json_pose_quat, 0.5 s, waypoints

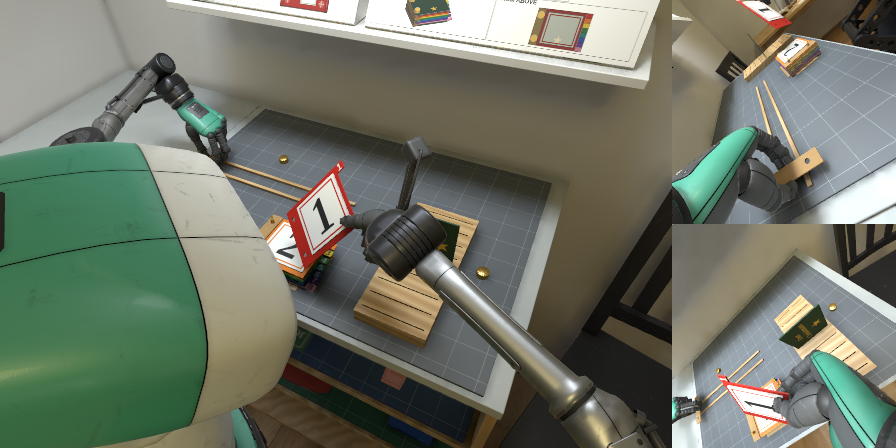R 416 144 192, -19 89 -41, 77 -12 -63, 0, tips 15 39 124, 17 54 125, 7 45 63, -10 43 56, -22 42 51. L 382 659 36, 0 0 -100, -43 90 0, 20, tips 15 -29 124, 24 -63 125, 7 -63 125, -10 -40 60, -21 -40 55. Base. Camera 142 -237 667, 38 59 -71, 81 -59 -6
{"right": {"position": [0.416, 0.144, 0.192], "rotation": [0.518, -0.732, -0.413, -0.160], "gripper": 0.000, "thumb": [0.015, 0.039, 0.124], "index": [0.017, 0.054, 0.125], "middle": [0.007, 0.045, 0.063], "ring": [-0.010, 0.043, 0.056], "little": [-0.022, 0.042, 0.051]}, "left": {"position": [0.382, 0.659, 0.036], "rotation": [0.001, -0.218, 0.976, 0.002], "gripper": 0.020, "thumb": [0.015, -0.029, 0.124], "index": [0.024, -0.063, 0.125], "middle": [0.007, -0.063, 0.125], "ring": [-0.010, -0.040, 0.060], "little": [-0.021, -0.040, 0.055]}, "base": [0.000, 0.000, 0.000]}

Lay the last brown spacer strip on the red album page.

{"right": {"position": [0.390, 0.174, 0.170], "rotation": [0.585, -0.762, -0.244, -0.132], "thumb": [0.017, 0.049, 0.120], "index": [0.018, 0.043, 0.121], "little": [-0.021, 0.041, 0.052]}, "left": {"position": [0.367, 0.569, 0.075], "rotation": [0.001, -0.218, 0.976, 0.001], "gripper": 0.005, "thumb": [0.015, -0.034, 0.123], "index": [0.023, -0.061, 0.125], "middle": [0.006, -0.061, 0.124], "ring": [-0.010, -0.041, 0.057], "little": [-0.021, -0.041, 0.052]}}
